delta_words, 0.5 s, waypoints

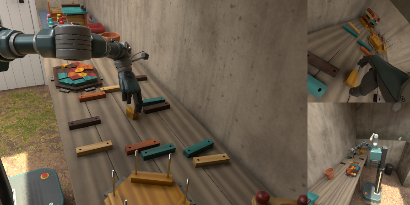R -56 561 887, 0 100 0, 43 0 -90, 77, tips 15 0 125, 23 93 125, 6 92 125, -10 41 66, -21 39 59. Base. Camera 625, 3 52 85, 100 -5 0

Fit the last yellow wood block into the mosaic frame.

R left 1 down 10 away 2 close 9t500504500i500495500m500495500r500500500l500500499 B500500500
